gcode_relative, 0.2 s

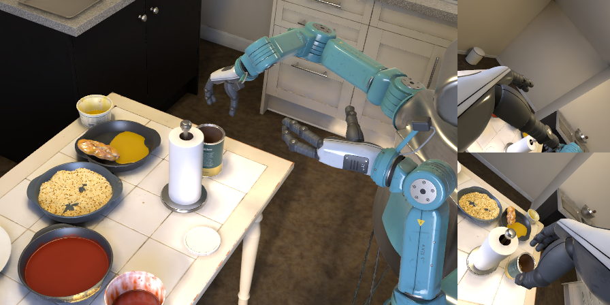R 486 -436 1109, 0 0 -100, 53 -85 0, 60, tips 15 9 125, 21 84 126, 4 84 125. L 469 63 1426, 0 -100 0, -99 0 12, 96, tips 15 12 123, 21 -106 124, 4 -106 125. Camera 900 816 2040, -26 -72 -64, -96 28 6

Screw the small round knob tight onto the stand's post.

T1 G91 G1 X-5.2 Y2.6 Z1.2 A-0.5 B-0.2 C2.6 S60.2
